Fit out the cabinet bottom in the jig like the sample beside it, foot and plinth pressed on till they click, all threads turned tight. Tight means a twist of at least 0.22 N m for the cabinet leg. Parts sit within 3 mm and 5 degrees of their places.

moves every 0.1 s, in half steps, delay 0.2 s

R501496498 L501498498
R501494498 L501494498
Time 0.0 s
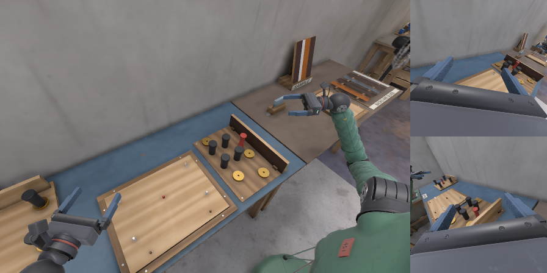C547 R597633429402516509509501600110e729721408 L428629317514513598599498486110e479714201

R501488498e499488504 L501488496e499492504
R501480498e501480502 L501482496e501484504
R501472496e501472502 L501474496e501476504
R501466496e501464502 L501466498e500470506
R501458498e501458504 L501458498e500462506
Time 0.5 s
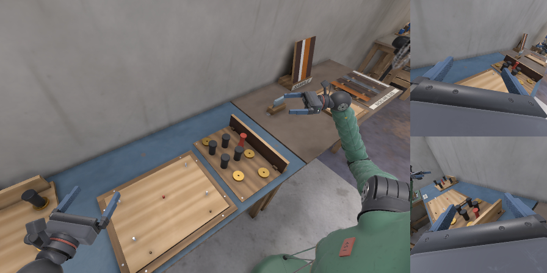C547 R597630429402516509509502600110e729719409 L428626317514513598599498486110e479712201

R501450498e500450506 L501450498e497456505
R501444498e499444511 L501444498e495450505
R501446496e499446511 L499446496e497452505
R501452496e500450506 L499452496e498456507
R501454496e499452504 L501456496e500460506
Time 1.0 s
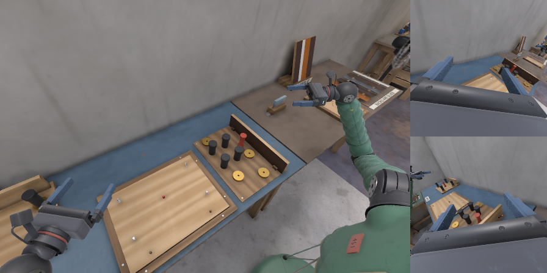C547 R597618429402516509509502600110e729708409 L429614317514513598599498486110e479702201

R501452498e499452504 L501454498e500458506
R501454498e499452504 L501456498e501458504
R501456498e501452502 L501456498e501458504
R501456496e501454502 L501456496e501460504
R501452496e499450504 L501452496e500456506
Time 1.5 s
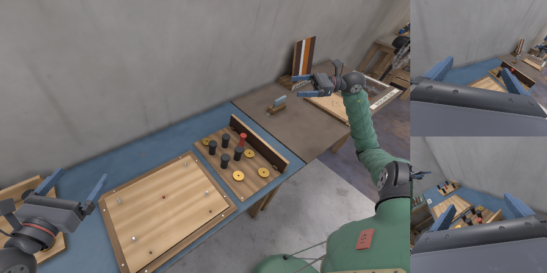C547 R597607429402516509509501600110e729697410 L428603317514513598599498487110e479690201

R501452498e501450504 L501454496e500456506
R501454498e501452504 L501454498e499458504
R501454498e499452504 L501454498e499458504
R501454496e499452504 L501454498e500458506
R501456496e501454502 L501460496e502460506
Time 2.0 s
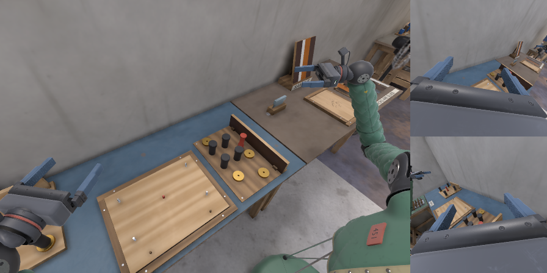C547 R597595429402516509509502600110e729686410 L428592317514513598599498487110e479679201

R501454496e499452504 L501456496e500458506
R501450498e500450506 L501450496e497454505
R501454498e499452504 L501454498e500456506
R501456496e501452504 L501456498e500458506
R501456496e501454504 L501458496e500460506
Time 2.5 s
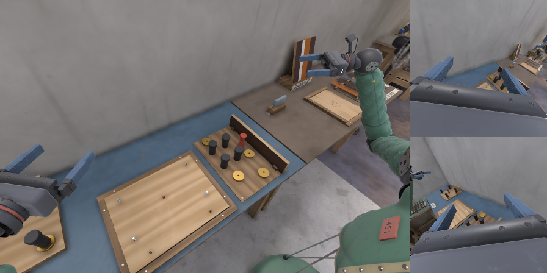C547 R597584429402516509509501600110e729674410 L428580317514513598599498487110e479667201

R501454498e500452506 L501454496e500458506
R501454498e499452504 L501454496e500458506
R501454496e501452504 L501454496e500456506
R501452496e499450504 L501454496e500456506
R501452496e499450504 L501454498e500456506
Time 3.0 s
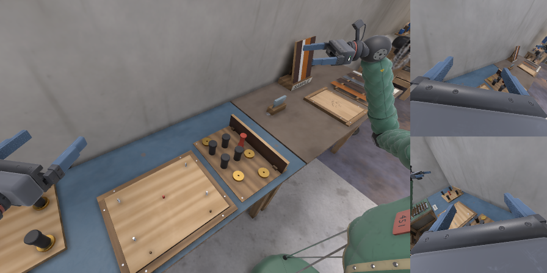C547 R597573429402516509509502600110e729663410 L428569317514513598599498487110e479656201

R501452496e499450504 L501454498e500456506
R501450498e502448506 L501452496e500454506
R501454498e501450504 L501452496e500456506
R501456496e501454502 L501456496e500458506
R503460495e500456500 L501460496e502460506
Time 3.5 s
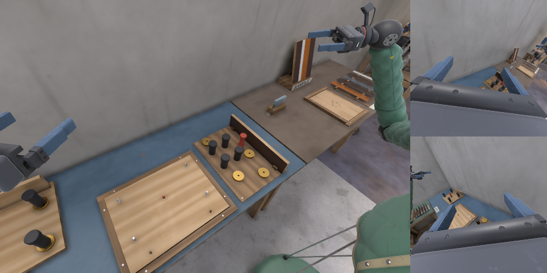C547 R597561429402516509509501600110e729651410 L428558317514513598599498487110e479645201

R503466495e501462498 L501468496e503466503
R501476498e502472499 L501476498e502476506
R501484498e499480504 L501484498e500486506
hold
R501494496
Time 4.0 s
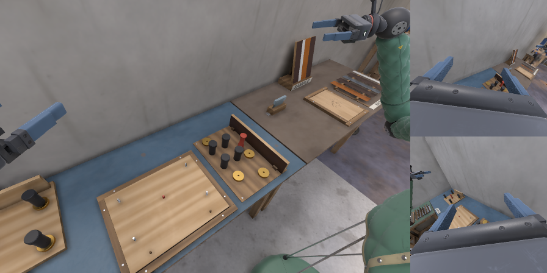C547 R597553429402516509509501600110e729642408 L428550317514513598599498487110e479635200

hold
R501494496
hold
hold
Re475512507
Re454528508
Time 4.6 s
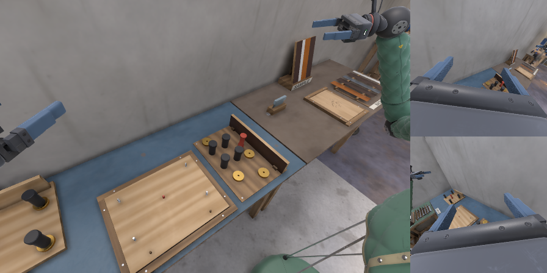C547 R597553429402516509509501600110e729642408 L428549317514513598599498487110e479635200

Re445534510
Re447532510
Re445530510
Re442530509
Re440530508
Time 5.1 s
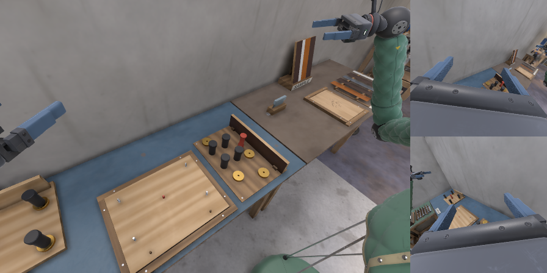C547 R597553429402516509509502600110e719649409 L428550317514513598599498486110e479635200

Re437528506
Re439526506
hold
hold
hold
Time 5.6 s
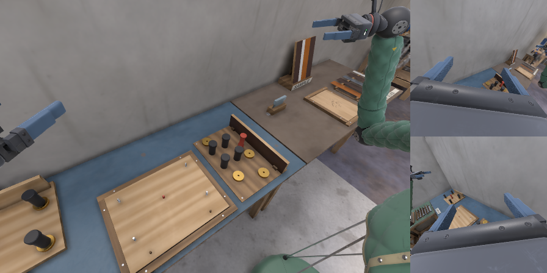C547 R597553429402516509509502600110e703658410 L428549317514513598599498487110e479635200

hold
hold
hold
B500501499
B500508490
B499519476
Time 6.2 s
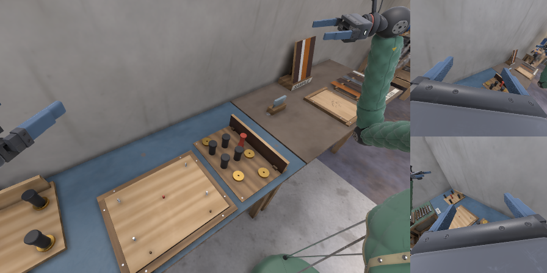C547 R597553429402516509509501600110e702658410 L428549317514513598599498487110e479635200

B498532459
B498542447
B499551437
B500556431
B500557428
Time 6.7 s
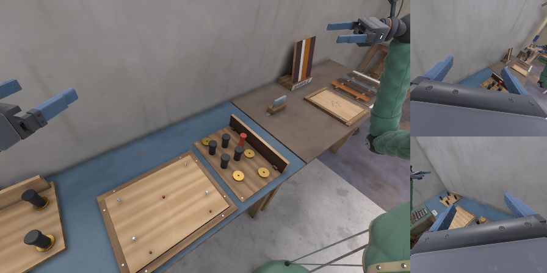C547 R610553423403516519520502598110e712657393 L430549329524513596597498476110e468635207

B499556428
B499550435
B499541448
B499531461
B499519476
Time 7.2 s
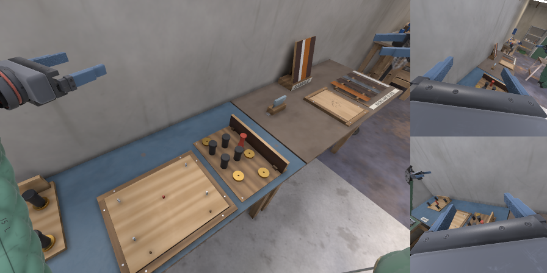C547 R634553401411516543543501590110e726658347 L437550356547513587588497452110e444635229

hold
hold
hold
hold
hold
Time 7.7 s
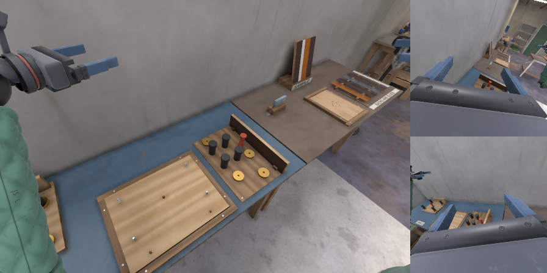C547 R641553394415516550550501586110e728658332 L441550364554513583584498446110e438634237

hold
hold
L499498496
hold
hold
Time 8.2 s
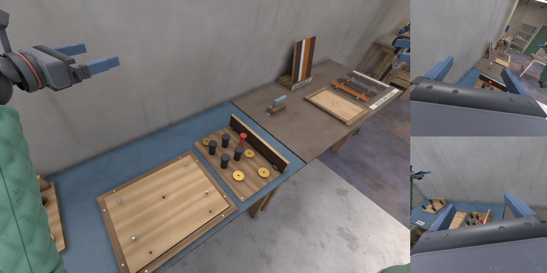C547 R641553394415516550550501586110e729658333 L441549364554513583584498446110e438635237

R495508503499502498460 L510506497498498501460
R487522512497504495460 L520520499497496503460
R476546525493510489460 L540540502493490506460
R467566538492514486461 L555558506489486507461
R460582546489516482500 L569570509486484508500
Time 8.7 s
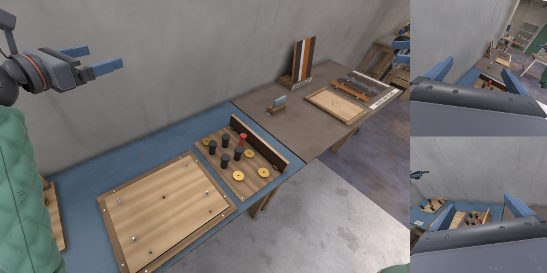C547 R640556396416518550552502586104e729658332 L443552364553515584585498447104e438635235

R457588549487516481500 L572576508484484508500e511526480
R454592545487518481500 L575578509484482508500e515526486
R451596542487518481500 L577580511483482507500e516526492
R451598536485518481500 L577578509483482507500e516522498
R452596529485518481500 L574578507483484507500e518524506
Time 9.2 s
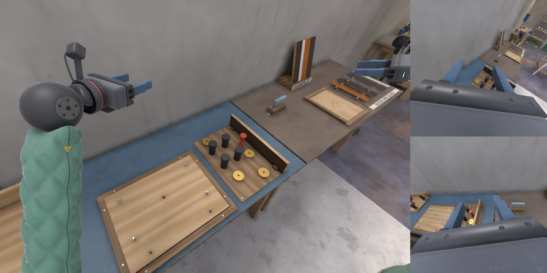C547 R630577408427536559563502578065e733656330 L460570367539529588592498460065e440642228

R450598523483520482500 L576578507483482507500e522526515
R448598516483520482500 L576578507483482505500e526528522
R448598506481518482500 L574578505483482505500e532530527
R448596497481518482500e458508536 L574578505481484505500
R448596491479518485500 L576576505480484503500
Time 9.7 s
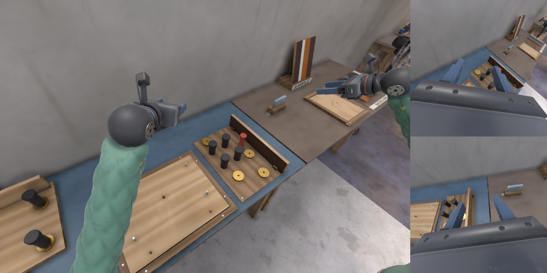C547 R617604417445555563576501565065e732653335 L481591370522544587597499476065e445648229

R446596485479518485500 L576576507482482503500
R445598479479518485500 L578578506482482503500
R448592476480518487500 L576576505482484501500
R448592474479518489500 L578578504482482501500
R451582478481516491500e454508529 L576574505482482501500
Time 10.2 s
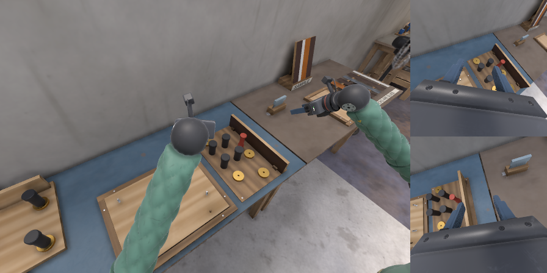C547 R603631415465573558586500552065e720658342 L501612372507558581600500492065e455657237

R459566486483512492500e482478542 L580578506481482499500
R477542498490508494500e497468542 L576574505481484499500
R488522501493506498500e495482526 L580576504481484499500e542516543
R493510498 L580578504481482499500e506484546
R495500497 L573576503483482498500e480458551
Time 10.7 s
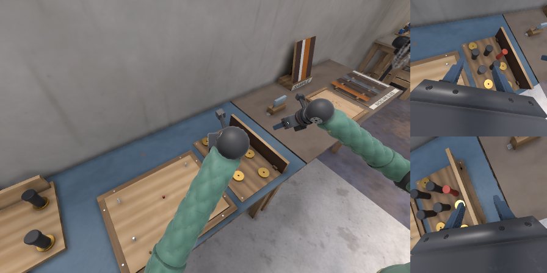C547 R592651412478584550592500540065e712658349 L521633374495571570600499508065e470666248

L569578503482484496500e473450555
L567578503484486496500e476446558
L557572504486488495500e479446555
R501496498 L539560500491492496500e478452541
L518544497e479462524
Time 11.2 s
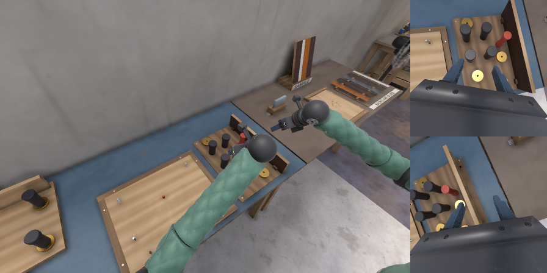C547 R591653412479585549592500539065e711658350 L541655376486581556597500524065e468657261

L505526497498500499500e481470513
L501510496e486476510
L501502498e492486508
hold
hold
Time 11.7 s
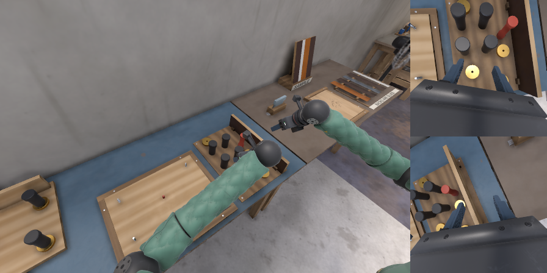C547 R591653412479585549592500539065e711658350 L546666376485584552596500528065e462648267

hold
hold
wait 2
R498494494 L499496496
L498494494
R498494494 L498494494
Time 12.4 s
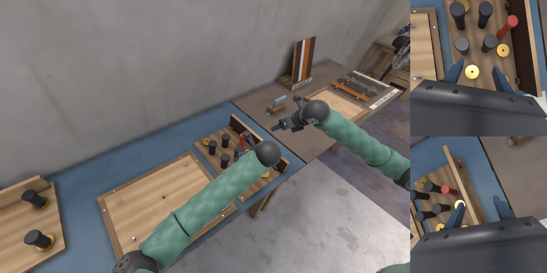C547 R591653412479585549592500539065e711658350 L546666376485584552596500527065e462647267

hold
hold
hold
Le492482510
Le478458518
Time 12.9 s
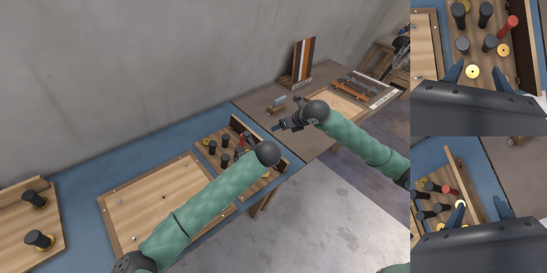C547 R591652412479585549592500539065e711658350 L546666376485584552596500527065e462647267

Le469442525
Le470438527
Le472438526
Le476438527
Le479436528
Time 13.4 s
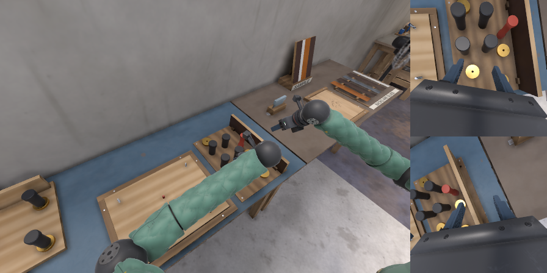C547 R591652412479585549592500539065e711658350 L546666376485584552596500527065e456636271

Le480434528
Le484436527
Le487446522
hold
hold
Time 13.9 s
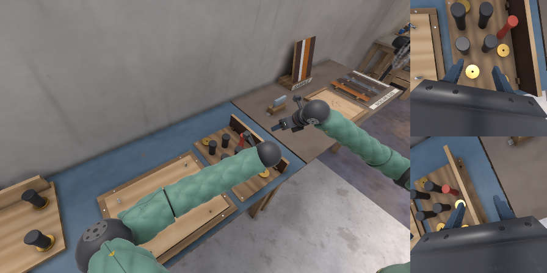C547 R591652412479585549592500539065e711658350 L546666376485584552596500527065e450619277

hold
hold
L498508494
L498520492
L497542488500498500500
L496560486e507528488
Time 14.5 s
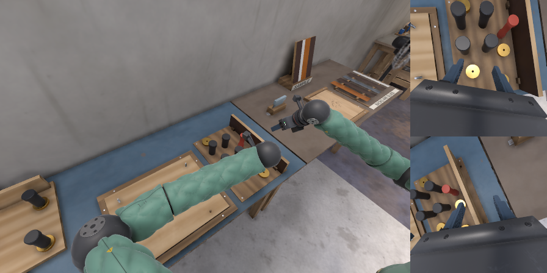C547 R591652412479585549592500539065e711658350 L546667376485584552596500527065e449616278

L496578485e509534485
L495582489e510540483
L498576492e513540486
L499562496e513530493
L501546496
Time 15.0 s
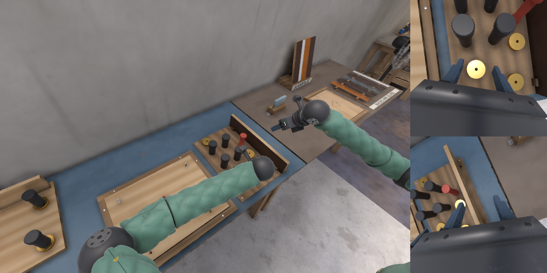C547 R591652412479585549592500539065e711658350 L545685373485584552596500528065e450624274

L499528498
L499512498
hold
hold
hold
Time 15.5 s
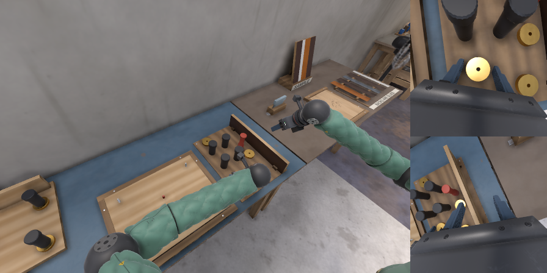C547 R591652412479585549592500539065e711658350 L545695373485584552596500528065e452630272

L499496496500500500460
L499496496500500500460
L499496498500500500460
L499496498500500500490
R498500492 L499490498500500500490
R493504481500498500500 L499476498500500500490
R484514461499492498500 L489458488500498500500
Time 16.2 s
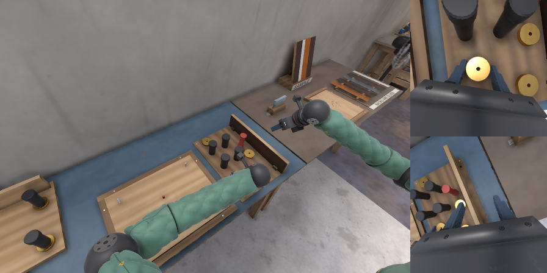C547 R591652412479585549592500539065e711658350 L545695373485584551596500528053e452629272

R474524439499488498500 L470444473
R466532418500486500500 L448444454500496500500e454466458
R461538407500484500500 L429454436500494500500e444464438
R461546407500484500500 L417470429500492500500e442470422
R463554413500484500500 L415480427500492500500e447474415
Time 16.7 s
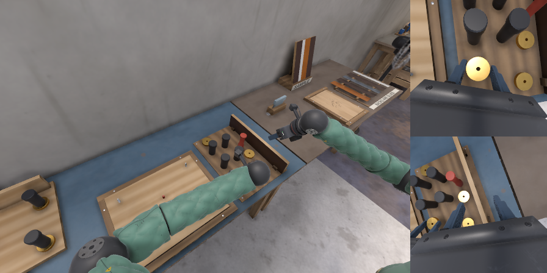C547 R586658400476585547589500546065e711661347 L539685368484584551596500530053e446624268

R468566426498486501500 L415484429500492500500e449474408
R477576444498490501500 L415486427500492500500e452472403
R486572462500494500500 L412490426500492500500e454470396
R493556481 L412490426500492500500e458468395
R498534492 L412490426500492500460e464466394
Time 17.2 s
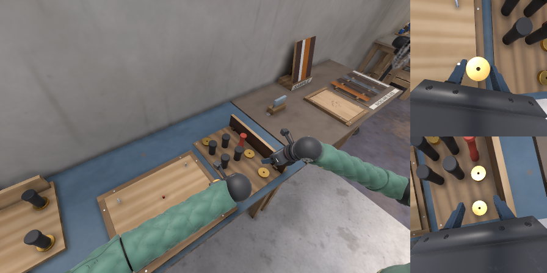C547 R577674380470585543583500556065e710668337 L517679350481584550593500536053e431616244

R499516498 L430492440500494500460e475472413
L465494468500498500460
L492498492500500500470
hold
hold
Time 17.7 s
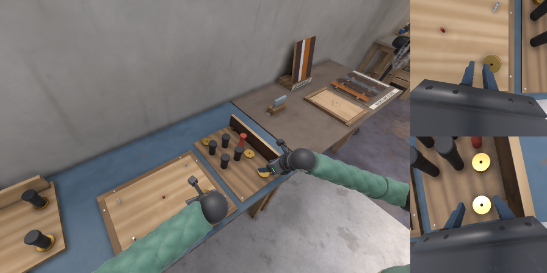C547 R575682378470585543582500557065e712669333 L498677335478584549591499541009e423609220

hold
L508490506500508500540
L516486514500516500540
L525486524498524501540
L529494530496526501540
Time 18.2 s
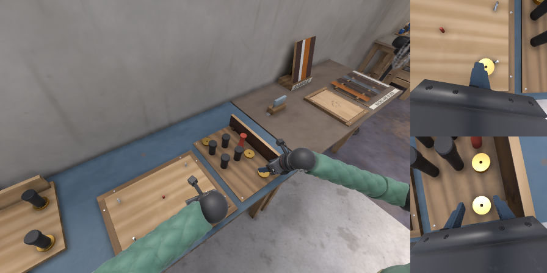C547 R575683378470585543582500557065e712669333 L499677335479584550592499539000e423609221

L520510522498518501540
L510524508
L503522497500502500500e503508505
L501512498e502502508
hold
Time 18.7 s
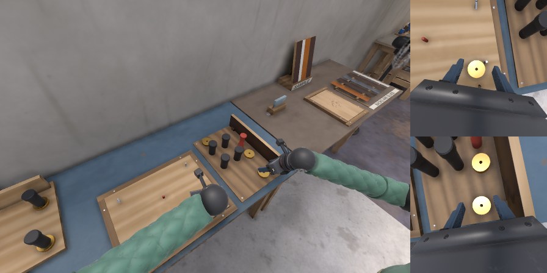C547 R575683378470585543582500557065e712669333 L504679341487585551597500524065e423609225

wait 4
L502498499
hold
hold
hold
L501506498
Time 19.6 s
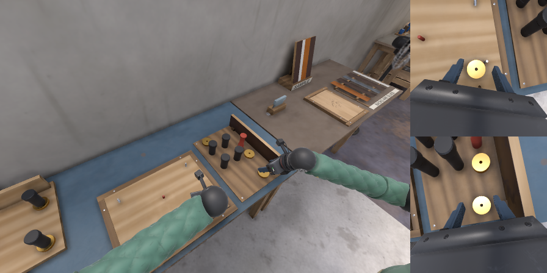C547 R576683378470585543582500557065e712669333 L504681341487585551597500523065e424609226

L501520498
L501536498
L501546498
L501542498e505516503
L499528498
L499512498
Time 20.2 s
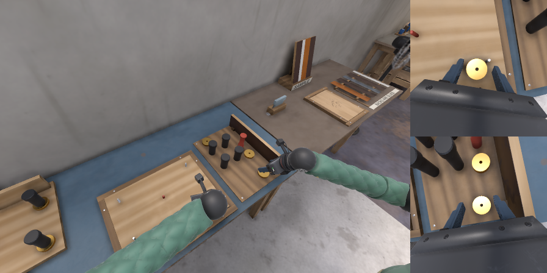C547 R576683378470585543582500557065e712669333 L504688341487585551597500523065e425613226

hold
L501498498
hold
hold
hold
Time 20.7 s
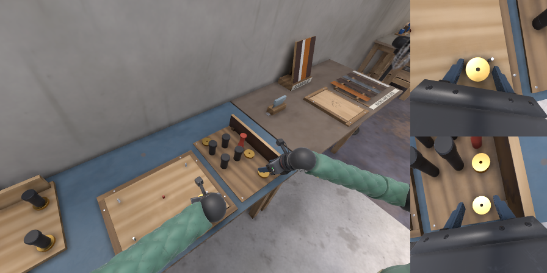C547 R576683378470585543582500557065e712669333 L504692341487585551597500523065e425614226

L499498498500500500460
L499496498500500500460
L499496498500500500460
L501498498500500500460
L501498498500500500490
L501498498500500500490
L502492499500500500490
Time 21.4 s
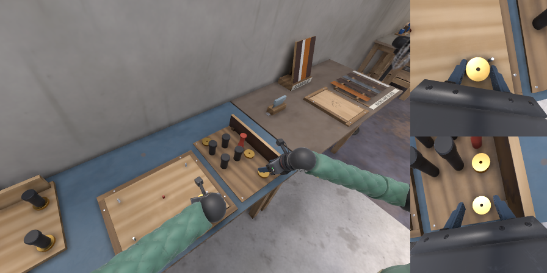C547 R576683378470585543582500557065e712669333 L504692341487585551597500523053e425614226

L502480499
L489466490
L470456471500496500500
L450454453502490499500e478462442
L432462439502488499500e479458421
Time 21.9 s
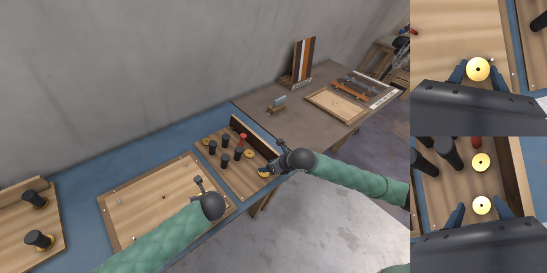C547 R575683378470585543582500557065e712669333 L502687340487585550597500524053e425613225

L423472434500488500500e482460410
L419478428500486500500e487460404
L420480430500486500500e492460407
L420480430500486500500e495458404
L422482430500486500500e500460407
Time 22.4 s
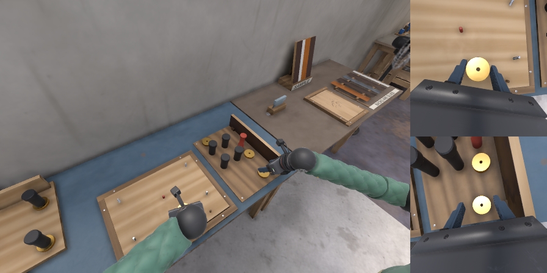C547 R575683378470585543582500557065e712669333 L483680324482585549594500535053e419602203

L422484430500486500500e505462408
L419486428498486501500e507460409
L419488428498486501500e513462414
L422492432501486502500e514462420
L430500438501486502500
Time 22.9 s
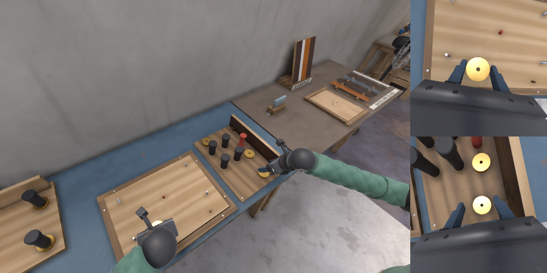C547 R575683378470585543582500557065e712670333 L462676306476585546589500546053e419591177

L446510452500490500500
L470518473500494500500
L489520488
L501514498
L504506501
